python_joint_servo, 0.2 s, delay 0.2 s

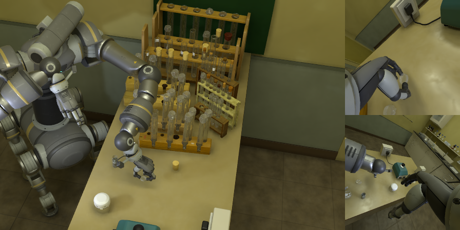R joints 131 36 -63 124 -103 105 -93, 595 -57 332, -2 15 -99, 100 -6 -3, 73, tips 13 -4 104, 20 79 106, 5 83 105, -9 34 56, -18 33 51. L joints 123 23 -106 80 61 -81 111, 785 109 48, -4 -11 -99, -68 -72 11, 11, tips 14 -22 91, 15 -54 91, 5 -37 58, -8 -35 51, -18 -34 46. Torso joints 121. Camera 1750 -446 1501, -58 41 -70, 55 83 3
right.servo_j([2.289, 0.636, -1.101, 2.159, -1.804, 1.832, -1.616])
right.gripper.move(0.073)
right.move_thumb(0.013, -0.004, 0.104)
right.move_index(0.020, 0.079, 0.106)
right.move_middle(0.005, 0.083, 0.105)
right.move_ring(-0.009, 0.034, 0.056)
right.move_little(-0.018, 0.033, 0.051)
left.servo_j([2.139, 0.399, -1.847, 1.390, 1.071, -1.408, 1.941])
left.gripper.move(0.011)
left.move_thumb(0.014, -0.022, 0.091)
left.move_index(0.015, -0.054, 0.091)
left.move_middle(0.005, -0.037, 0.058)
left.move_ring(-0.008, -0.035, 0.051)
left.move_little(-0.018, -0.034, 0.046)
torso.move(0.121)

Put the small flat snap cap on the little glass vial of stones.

right.servo_j([2.081, 0.753, -1.035, 2.093, -1.862, 1.530, -1.702])
right.gripper.move(0.041)
right.move_thumb(0.013, 0.013, 0.105)
right.move_index(0.020, 0.066, 0.105)
right.move_middle(0.005, 0.066, 0.105)
left.servo_j([2.159, 0.462, -1.728, 1.366, 1.290, -1.431, 1.954])
left.gripper.move(0.008)
left.move_thumb(0.013, -0.023, 0.089)
left.move_index(0.015, -0.050, 0.090)
left.move_middle(0.005, -0.036, 0.057)
left.move_little(-0.018, -0.034, 0.045)
